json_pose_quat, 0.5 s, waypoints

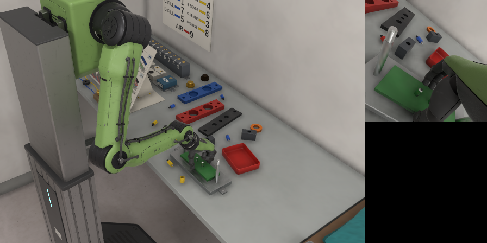R 323 -223 37, -1 -2 -100, 99 -11 0, 52, tips 15 11 125, 24 78 125, 6 79 125, -10 43 55. Base. Camera -503 -1017 1085, 54 59 -60, 75 -67 2
{"arm": {"position": [0.323, -0.223, 0.037], "rotation": [0.006, 0.745, 0.667, -0.010], "gripper": 0.052, "thumb": [0.015, 0.011, 0.125], "index": [0.024, 0.078, 0.125], "middle": [0.006, 0.079, 0.125], "ring": [-0.010, 0.043, 0.055]}, "base": [0.000, 0.000, 0.000]}

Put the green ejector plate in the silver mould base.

{"arm": {"position": [0.323, -0.223, 0.035], "rotation": [0.005, 0.745, 0.668, -0.009], "gripper": 0.039, "thumb": [0.014, 0.011, 0.125], "index": [0.024, 0.077, 0.125], "middle": [0.006, 0.078, 0.125]}}
